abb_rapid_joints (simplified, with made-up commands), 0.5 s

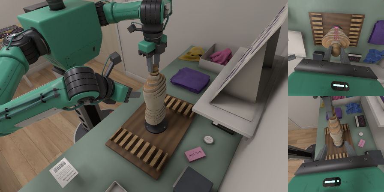R joints 79 49 -62 94 118 -75 -46, 619 -170 393, 1 74 -67, 100 0 0, 59. L joints 99 13 -80 80 97 -102 -120, 616 -9 398, -1 -1 -100, 14 99 -1, 28. Torso joints 701. Base. Camera 931 -480 776, -46 57 -69, 82 57 -7
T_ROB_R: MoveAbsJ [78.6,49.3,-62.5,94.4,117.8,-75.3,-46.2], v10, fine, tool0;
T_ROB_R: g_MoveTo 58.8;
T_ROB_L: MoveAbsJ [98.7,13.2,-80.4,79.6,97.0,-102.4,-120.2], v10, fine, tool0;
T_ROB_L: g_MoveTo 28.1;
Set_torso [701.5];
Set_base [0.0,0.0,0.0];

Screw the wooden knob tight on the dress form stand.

T_ROB_R: MoveAbsJ [78.5,49.2,-62.5,94.3,117.8,-75.3,-46.4], v10, fine, tool0;
T_ROB_L: MoveAbsJ [98.2,13.5,-80.0,79.7,95.9,-102.5,-145.1], v10, fine, tool0;
T_ROB_L: g_MoveTo 18.0;
Set_base [0.1,0.0,0.0];
